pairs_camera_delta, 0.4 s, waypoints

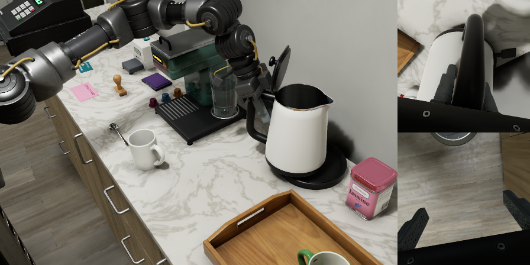R -460 141 512, 9 79 61, 84 -39 38, 110. L 178 -46 999, 45 80 40, 43 -58 69, 24. Camera 1649, -9 -79 -61

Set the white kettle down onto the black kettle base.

R: position x=-3 y=+0 z=+0 rotation rx=+0.1 ry=+0.1 rz=-0.1 | L: position x=+38 y=-2 z=-13 rotation rx=-1.9 ry=-5.2 rz=-6.2 grip=-24
